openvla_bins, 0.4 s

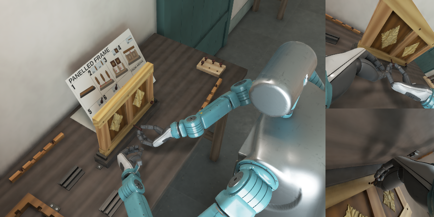R -84 86 1474, -84 -41 35, -43 90 1, 6, tips 15 37 124, 24 57 125, 6 59 125. L -94 157 1390, 51 -40 76, 86 23 -46, 4, tips 16 -37 125, 21 -56 125, 4 -56 126. Base. Camera 1239, 0 -65 -76

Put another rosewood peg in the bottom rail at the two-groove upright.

127 127 130 126 127 121 0 128 128 128 128 128 128 128 128 128 128 128 128 128 128 128 12 128 128 128 128 128 128 128 128 128 128 128 128
